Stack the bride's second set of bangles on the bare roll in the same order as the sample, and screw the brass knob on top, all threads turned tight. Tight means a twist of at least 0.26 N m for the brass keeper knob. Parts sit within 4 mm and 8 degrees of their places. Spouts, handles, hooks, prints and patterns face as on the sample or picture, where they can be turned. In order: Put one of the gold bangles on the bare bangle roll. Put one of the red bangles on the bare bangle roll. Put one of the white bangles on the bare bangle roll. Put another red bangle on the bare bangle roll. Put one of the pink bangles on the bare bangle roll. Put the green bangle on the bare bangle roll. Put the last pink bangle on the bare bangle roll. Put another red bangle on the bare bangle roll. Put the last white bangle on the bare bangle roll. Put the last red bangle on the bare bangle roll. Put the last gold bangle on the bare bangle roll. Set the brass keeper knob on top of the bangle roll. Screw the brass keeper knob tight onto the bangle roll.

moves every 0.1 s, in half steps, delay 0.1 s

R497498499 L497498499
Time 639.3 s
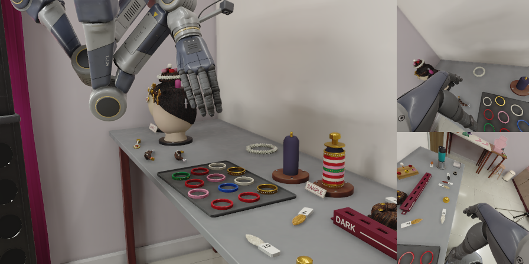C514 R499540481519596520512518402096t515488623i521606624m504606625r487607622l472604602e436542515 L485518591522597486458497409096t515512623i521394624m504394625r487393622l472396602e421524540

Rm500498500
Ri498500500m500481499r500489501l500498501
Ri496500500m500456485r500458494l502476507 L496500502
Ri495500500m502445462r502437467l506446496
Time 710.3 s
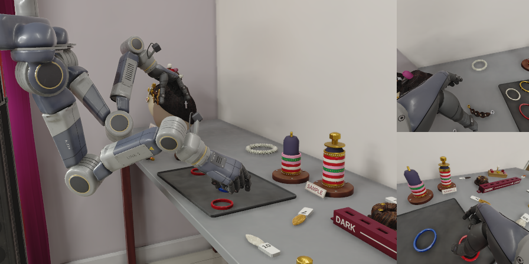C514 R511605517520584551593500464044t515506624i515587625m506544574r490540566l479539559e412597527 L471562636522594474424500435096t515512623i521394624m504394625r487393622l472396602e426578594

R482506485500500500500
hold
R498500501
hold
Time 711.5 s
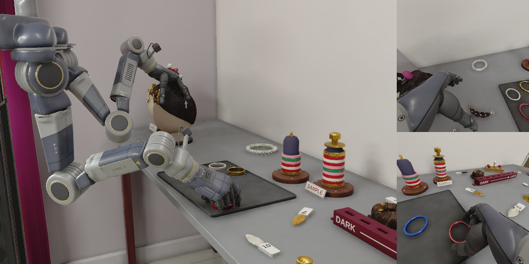C514 R506613512520584551593500464044t515506624i515587625m506544574r490540566l479539559e404600521 L471562636522594474424500435096t515512623i521394624m504394625r487393622l472396602e426578594

R498504501i500495500
Rt500505500i500495500
Ri500495500
Rt499505500i500495500
Ri500495500
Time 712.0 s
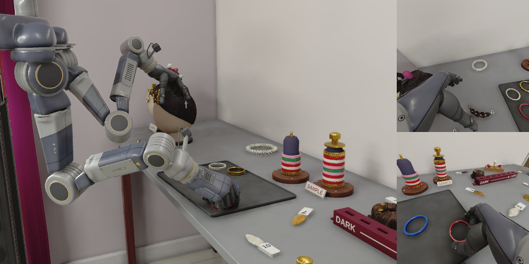C514 R506613513520584551593500463038t516510624i515582625m506544574r490540566l479539559e404600520 L471562636522594474424500435096t515512623i521394624m504394625r487393622l472396602e426578594

Rt499502500i500498500
Rt499504500i500496500m500500498r500501498l500500498
Rt499505500m500500497r500500497
Ri500495500m500500497l500500497
R498500501m500500497r500500497
R498486501
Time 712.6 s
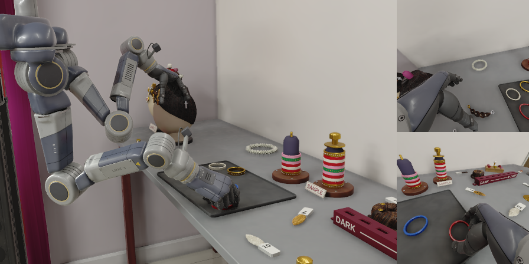C514 R506613513520584551593500463036t516511624i515581626m506544571r491540563l478539557e404600520 L471562636522594474424500435096t515512623i521394624m504394625r487393622l472396602e426578594

R503468505m500500498l500501499e527494524
R523446522r499501499
R545434544500498500500
R560436556500496500500
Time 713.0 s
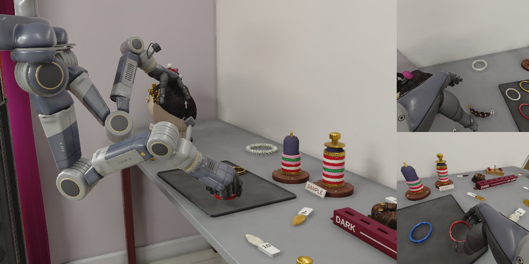C514 R510605516520584551593500464036t515511624i515580626m506544569r490541561l478540555e409598525 L471562636522594474424500435096t515512623i521394624m504394625r487393622l472396602e426578594

R567444564500496500500
R570446565500496500500
R570446566499496498500
R570446566499496498500
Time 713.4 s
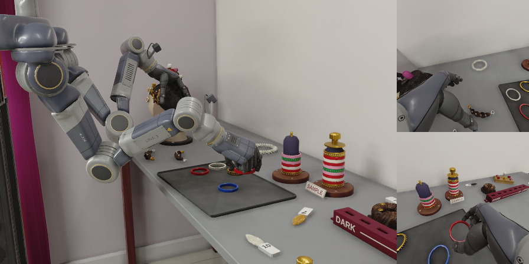C514 R525593530518584552594500467036t515511624i515580626m506544569r490541561l478540555e426590536 L471562636522594474424500435096t515512623i521394624m504394625r487393622l472396602e426578594

R569446567500496500500
R568446566500496500500t501505500
R570448565499496498500
R573456567501496497500e553436521
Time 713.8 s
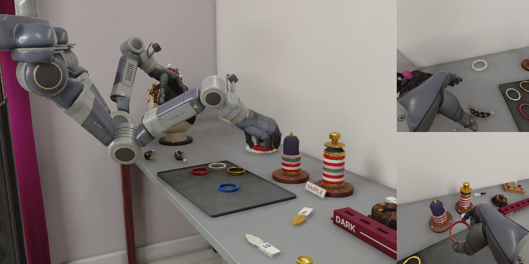C514 R540581544516584552595501470036t515511625i515580626m506544569r490541561l478540555e440579542 L471562636522594474424500435096t515512623i521394624m504394625r487393622l472396602e426578594

R574466569502496499500
R573478572500496500500
R571490568499496498500
R557498553
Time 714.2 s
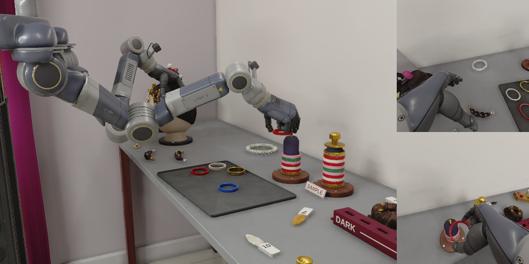C514 R557575560514584552597501474036t516511625i515580626m506544569r490541561l478540555e451565545 L471562636522594474424500435096t515512623i521394624m504394625r487393622l472396602e426578594

R534500534
R513500516502500499500
R503500505
hold
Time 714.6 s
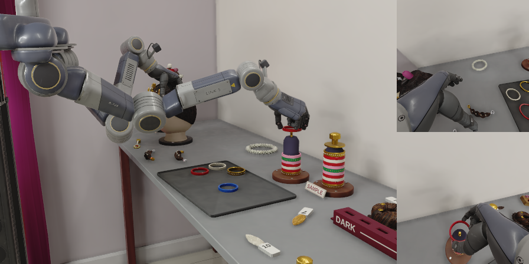C514 R564575566514584553597500475036t516511625i515580626m506544569r490541561l478540555e456557544 L471562636522594474424500435096t515512623i521394624m504394625r487393622l472396602e426578594

hold
R496512500
R496524500
R498540501
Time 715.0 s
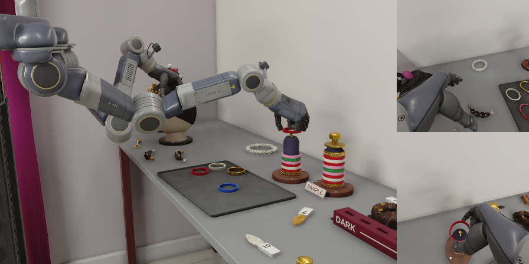C514 R564577566514584553597500475036t516511625i515580626m506544569r490541561l478540555e456558544 L471562636522594474424500435096t515512623i521394624m504394625r487393622l472396602e426578594

R498552501
R497558499
R497554499
R497542499
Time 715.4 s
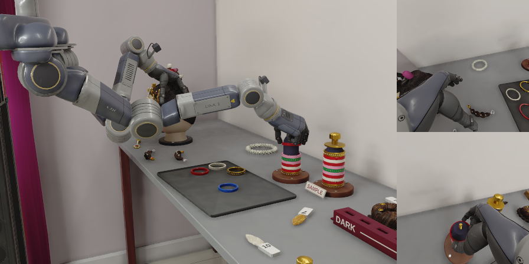C514 R564588567514584553597500475036t516511625i515580626m506544569r490541561l478540555e454562543 L471562636522594474424500435096t515512623i521394624m504394625r487393622l472396602e426578594

R497526499t501503500i500497500
R496516497t500501500i500499500
R496508497t500499500i500501500
R496500497t499498500i500502500
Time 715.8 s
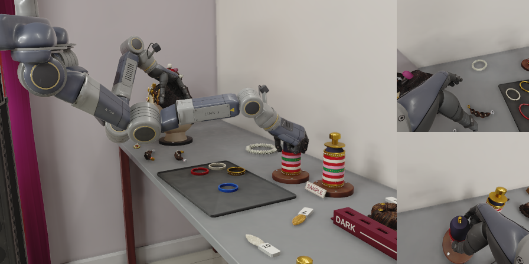C514 R564594566514584553597500475037t516510625i515580626m506544568r490541561l478540555e453564542 L471562636522594474424500435096t515512623i521394624m504394625r487393622l472396602e426578594

Rt499497500i500504500
Rt500496500i500505500
Rt500497500i500505500m500500503r500500502l500500502
Rm500500504
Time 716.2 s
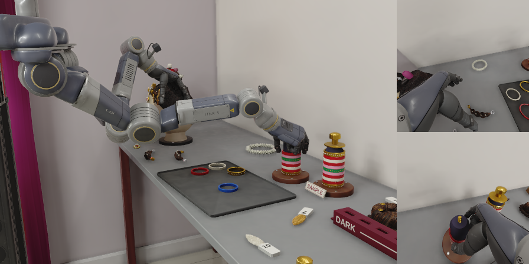C514 R563594566514584553597500475043t516507625i515585626m506544569r490541561l478540555e453565542 L471562636522594474424500435096t515512623i521394624m504394625r487393622l472396602e426578594

Rt499500500m500500504r500500502
R499496498r500500502l501500501
Rm500500503r500500502l501500501
Rr500500502
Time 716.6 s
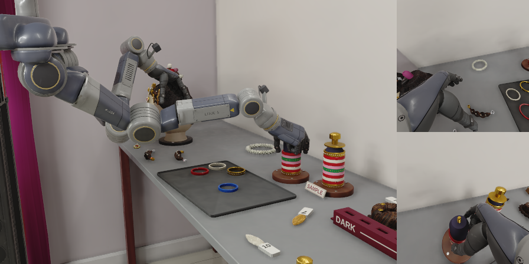C514 R564594566514584553597500475044t515506625i515587626m506544573r490541564l478540558e453565542 L471562636522594474424500435096t515512623i521394624m504394625r487393622l472396602e426578594

Rl500499501
Rr500499501
hold
R496498493l501500501
R491496480
R481492458500498500500
R467490436
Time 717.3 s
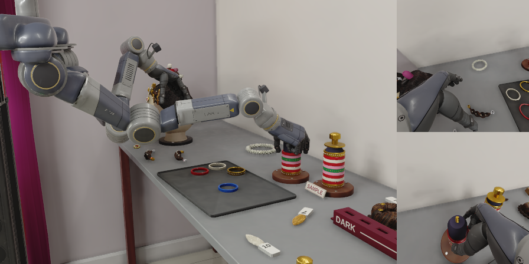C514 R563593564514584553597500475044t515506625i515587626m506544575r490540566l479539559e453565542 L471562636522594474424500435096t515512623i521394624m504394625r487393622l472396602e426578594

R446494447500496500500e471534502
R425504488500494500500
R418512529498494501500
R422516557498494501500
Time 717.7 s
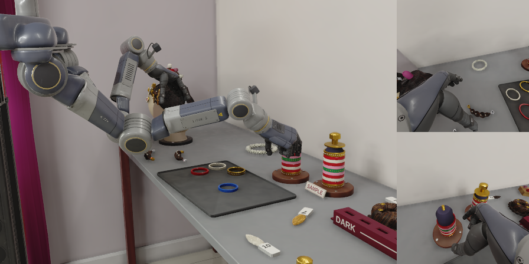C514 R553593555513584553597500477044t515506625i515587626m506544575r490540566l479539560e446573542 L471562636522594474424500435096t515512623i521394624m504394625r487393622l472396602e426578594

R426518570498492501500
R427520572498492501500
R428520569500494500500
R428518569500494500500
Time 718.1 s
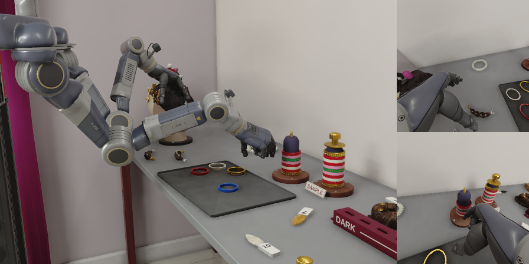C514 R536597568510585552598500482044t515506625i515587626m506544575r490540566l479539560e432582545 L471562636522594474424500435096t515512623i521394624m504394625r487393622l472396602e426578594

R429518571500492500500
R429520571
R432522567499494503500
R434524563e454514500
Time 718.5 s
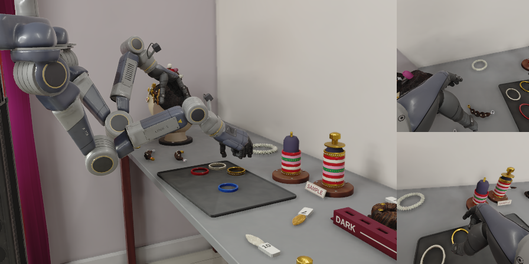C514 R521601583508585553599499486044t515506625i515587626m506544575r490540566l479539560e419589545 L471562636522594474424500435096t515512623i521394624m504394625r487393622l472396602e426578594

R446524552500496500500
R463518536
R478510519500498500500
hold
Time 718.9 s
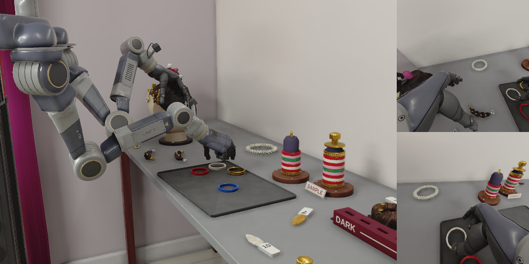C514 R509606594506585553599500489044t515506625i515587626m506544575r490540566l479539560e411591544 L471562636522594474424500435096t515512623i521394624m504394625r487393622l472396602e426578594

hold
hold
R498506501
R497514499
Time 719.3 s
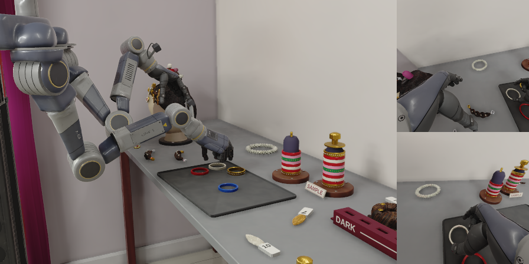C514 R508607595506585553599500489044t515506625i515587626m506544575r490540566l479539560e410592544 L471562636522594474424500435096t515512623i521394624m504394625r487393622l472396602e426578594

R497522499
R497524499
R497520499
R497512499t500503500i500498500
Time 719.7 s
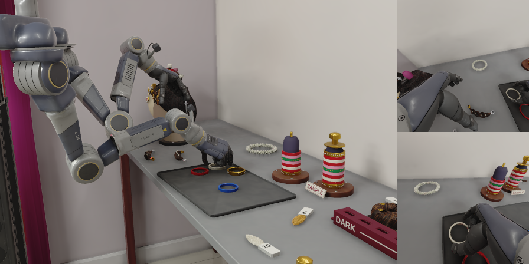C514 R508612595506585552599500489044t515506625i515587626m506544575r490540566l479539560e409593542 L471562636522594474424500435096t515512623i521394624m504394625r487393622l472396602e426578594

R499506498i500497500
R499504498t500503500i500497500
Rt500503500i500497500
Ri500497500
Rt499504500i500496500
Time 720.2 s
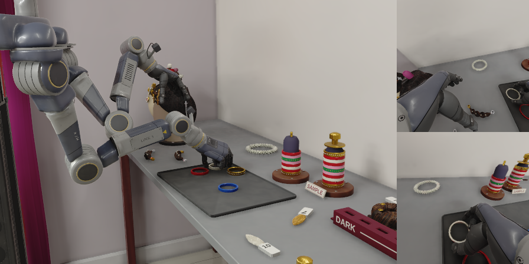C514 R508613595506585553599500489042t516507625i515585626m506544575r490540566l479539560e409593541 L471562636522594474424500435096t515512623i521394624m504394625r487393622l472396602e426578594

hold
Ri500496500
Rt499504500i500496500
Ri500496500
Ri500495500
Rt499499500i500500499
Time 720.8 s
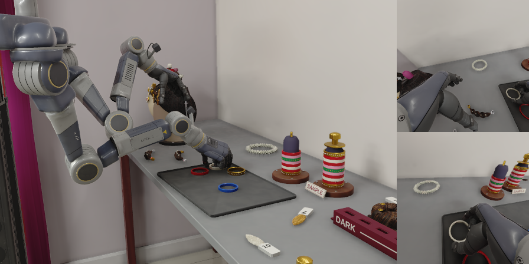C514 R508613595506585553599500489038t516510625i515581626m506544575r490540566l479539560e409593541 L471562636522594474424500435096t515512623i521394624m504394625r487393622l472396602e426578594

Rt499504500i500496500m500500498r500501499l500500499
R498502501m500500497r500500497l500500498
Ri500496500m500500497l500500497
Rm500500497r500500497
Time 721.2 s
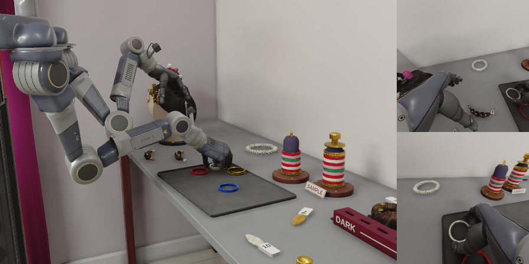C514 R508613595506585553599500489037t516510625i515580626m506544572r490540564l479539558e409593542 L471562636522594474424500435096t515512623i521394624m504394625r487393622l472396602e426578594

R497502499m500500497l500501498
Rt499505500i500496500m500500497r500501498
R497500499
R499486498
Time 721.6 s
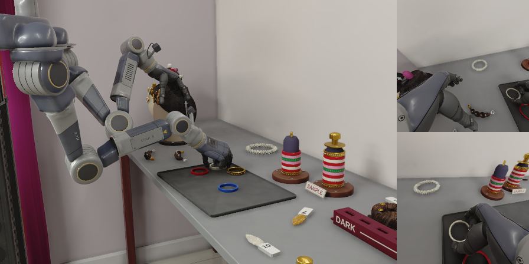C514 R508613595506585553599500489036t516510625i515580626m506544569r490540562l478540556e409593542 L471562636522594474424500435096t515512623i521394624m504394625r487393622l472396602e426578594

R503466496
R525440487500502500500
R547428474
R565426464500504500500
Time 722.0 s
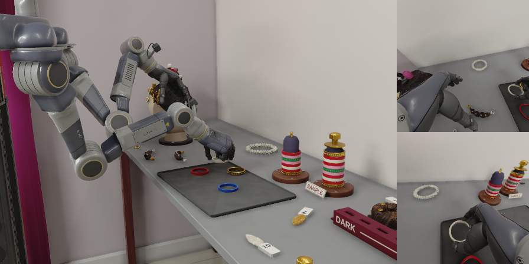C514 R512604593506585552599500488036t515511625i515580626m506544568r490541561l478540556e412591544 L471562636522594474424500435096t515512623i521394624m504394625r487393622l472396602e426578594

R571432459500506500500t501504499l501500499
R574434457500508500500
R574436457502508499500
R574436457501508497500
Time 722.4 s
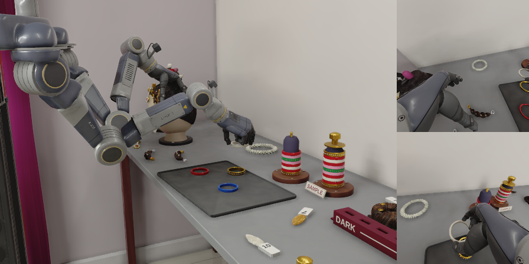C514 R528589585508585552599501484036t515511624i515580626m506544568r490541561l479540555e426582551 L471562636522594474424500435096t515512623i521394624m504394625r487393622l472396602e426578594

R576438456499508498500e571440509
R581444456500508500500e572436502
R584456454500508500500
R587474450499508498500
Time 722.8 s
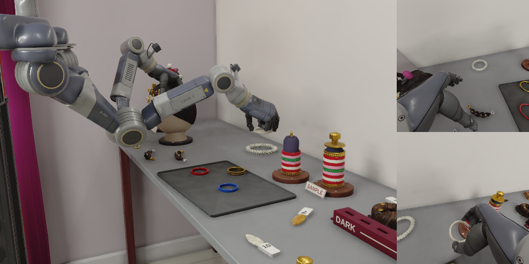C514 R546577576511585552598501479036t515511624i515580626m506544568r490541561l479540555e441569552 L471562636522594474424500435096t515512623i521394624m504394625r487393622l472396602e426578594

R583488452499506498500
R564496463502504499500
R541498475
R519500489
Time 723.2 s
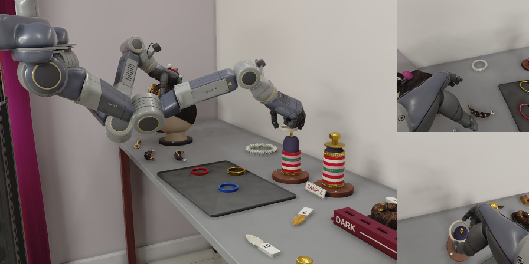C514 R562575567513585551597501475036t515511624i515580626m506544568r490541561l479540555e455558546 L471562636522594474424500435096t515512623i521394624m504394625r487393622l472396602e426578594

R504500498499502498500
hold
hold
hold
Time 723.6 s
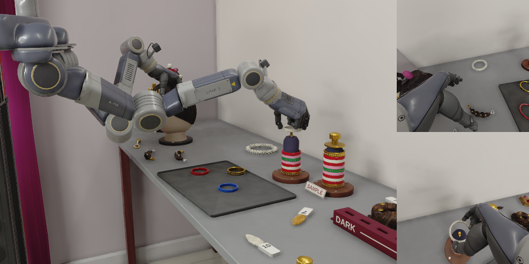C514 R564575566514585551597500474036t515511624i515580626m506544568r490541561l479540555e457557545 L471562636522594474424500435096t515512623i521394624m504394625r487393622l472396602e426578594

hold
hold
hold
R497500499
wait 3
R496508502
R496520502
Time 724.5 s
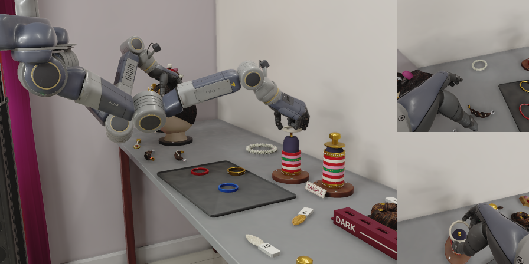C514 R564575566514585551597500474036t515511624i515580626m506544568r490541561l479540555e456557545 L471562636522594474424500435096t515512623i521394624m504394625r487393622l472396602e426578594

R496536500
R497546499
R497550499
R497546499
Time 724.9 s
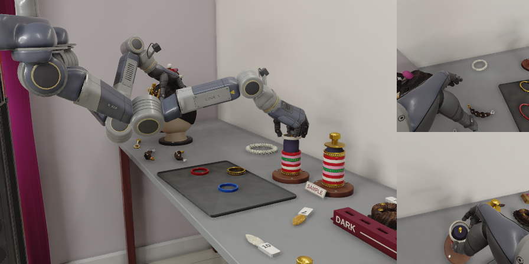C514 R564583567513585551597500474036t515511624i515580626m506544568r490541561l479540555e455560544 L471562636522594474424500435096t515512623i521394624m504394625r487393622l472396602e426578594

R499534498t501504500
R497522499t501503500
R496508497t500501500i500499500
R497502495t500499500i500501500
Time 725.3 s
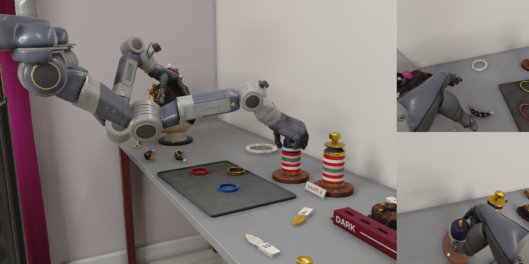C514 R564591566513585551597500474036t516511624i515580626m506544568r490541561l479540555e454563543 L471562636522594474424500435096t515512623i521394624m504394625r487393622l472396602e426578594

R497498495t499498500i500502500
Rt500497500i500504500
Rt500496500i500505500
Rt500497500i500505500m500500503r500500502l500500502
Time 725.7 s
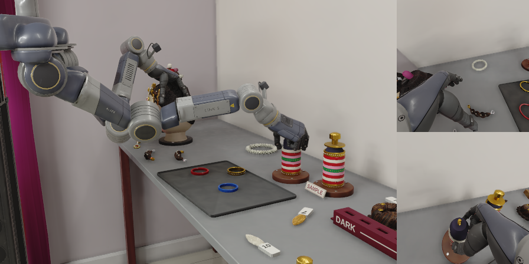C514 R563591566514585551597500474039t515509624i515583626m506544568r490541561l479540555e454563543 L471562636522594474424500435096t515512623i521394624m504394625r487393622l472396602e426578594

R496498497m500500504l500499503
R494496485m500500504r500499503l500498503
R486496471500498500500m500500503r500500502l500499503
R464496458498496501500r500500502
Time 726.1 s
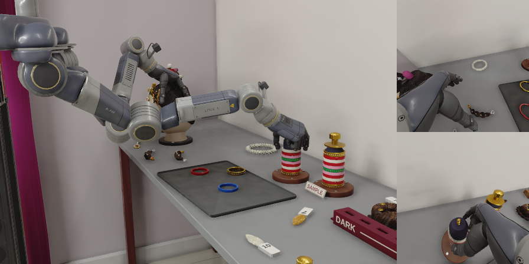C514 R563591565514585551597500474045t515505624i515587626m506543572r490540563l479539557e453564542 L471562636522594474424500435096t515512623i521394624m504394625r487393622l472396602e426578594

R439498458497496499500r500500502e464540508
R420506487496494500500
R409514520496494500500
R406518540496494502500
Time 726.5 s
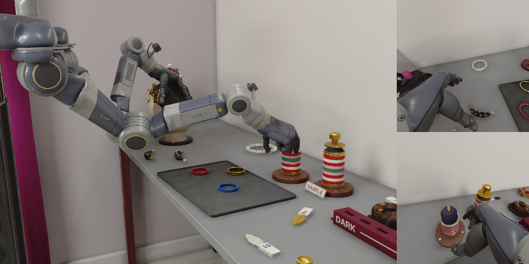C514 R552591558512586550597499477045t515505624i515587626m506543574r490540566l478539559e445572544 L471562636522594474424500435096t515512623i521394624m504394625r487393622l472396602e426578594

R408518544495492503500
R408518544495492503500
R407520542496492502500
R407520542496492500500
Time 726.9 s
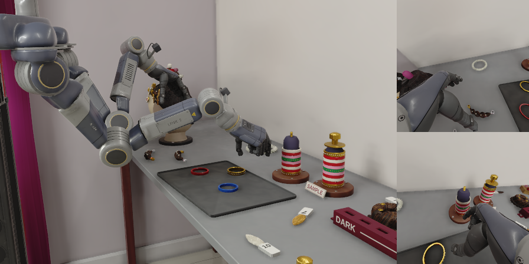C514 R532596566509588547598500482045t515505624i515587626m506543574r490540566l478539559e430583546 L471562636522594474424500435096t515512623i521394624m504394625r487393622l472396602e426578594

R408520544494492501500
R408520544495492503500
R410522540496492502500
R414526538496494502500
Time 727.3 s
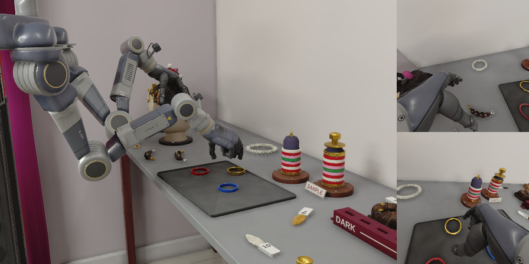C514 R512600575506589544599499487045t515505624i515587626m506543574r490540566l478539559e414592541 L471562636522594474424500435096t515512623i521394624m504394625r487393622l472396602e426578594

R420528537498496501500
R439522526498496501500
R461516517
R481508508
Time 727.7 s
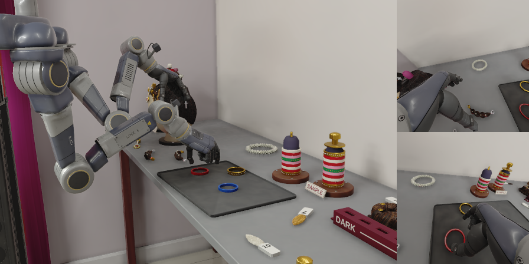C514 R495606582505590543600499491045t515505624i515587626m506543574r490540566l478539559e404597533 L471562636522594474424500435096t515512623i521394624m504394625r487393622l472396602e426578594

hold
hold
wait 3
R501500497
hold
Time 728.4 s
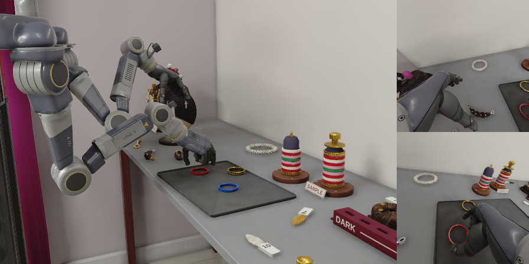C514 R493607583504590542600500491045t515505624i515587626m506543574r490540566l478539559e402597531 L471562636522594474424500435096t515512623i521394624m504394625r487393622l472396602e426578594

R499498498
hold
R497500499
R496506500e496500505
R496514500
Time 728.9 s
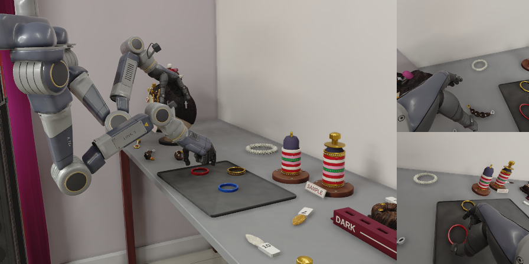C514 R493607583504590542600500491045t515505624i515587626m506543574r490540566l478539559e403597531 L471562636522594474424500435096t515512623i521394624m504394625r487393622l472396602e426578594

R496520500
R497522499
R497518499
R497512499t499505501i500498500
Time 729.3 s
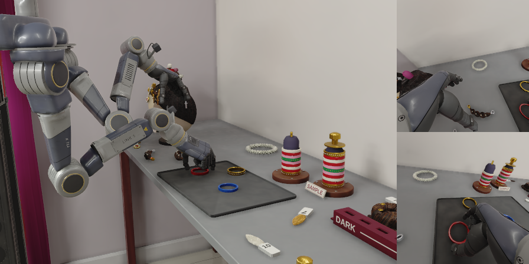C514 R493611583504590542600500491045t515505624i515587626m506543574r490540566l478539559e401598530 L471562636522594474424500435096t515512623i521394624m504394625r487393622l472396602e426578594

R497508499t499506501i500497500
Rt500505500
Rt500503500i500497500
R500502500i500497500
Rt499504500i500496500
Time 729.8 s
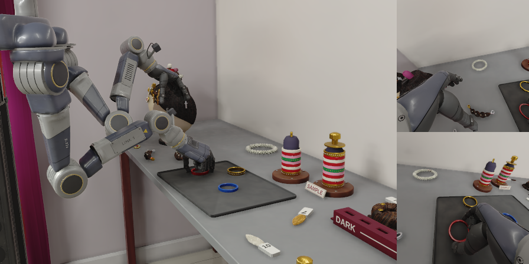C514 R492613583504590543600500491039t515509625i515584626m506543574r490540566l478539559e401598529 L471562636522594474424500435096t515512623i521394624m504394625r487393622l472396602e426578594

Rt500504500i500496500
Ri500496500
Rt499499500i500500499
Rt500503500i501496500m500500499r500500499l501500499
Rm500500497r500500497l501500498
R498500501t499504500i500496500l501500497
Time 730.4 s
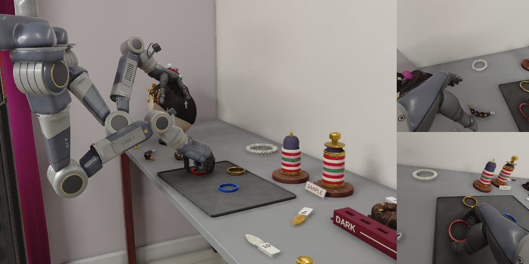C514 R493613583504590543600500491037t516510625i515582625m506543574r490540566l479539559e401598529 L471562636522594474424500435096t515512623i521394624m504394625r487393622l472396602e426578594

R500486500t499505500m500500497r500500497
R504468498m500500497r500501498l500501498
R526446493i500496500r500501498
R550434487500502500500t501505500l500501499
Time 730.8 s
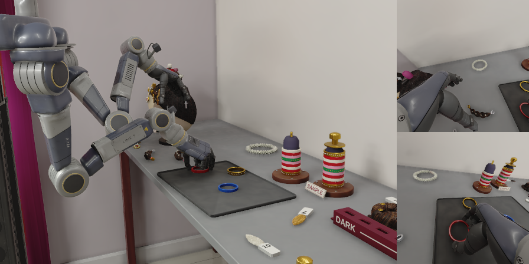C514 R493610583504591542600500491036t515511625i515581625m506544570r490540562l479539556e401598531 L471562636522594474424500435096t515512623i521394624m504394625r487393622l472396602e426578594

R570436482500504500500
R582442478500506500500
R586444478500508500500
R586444478499508498500
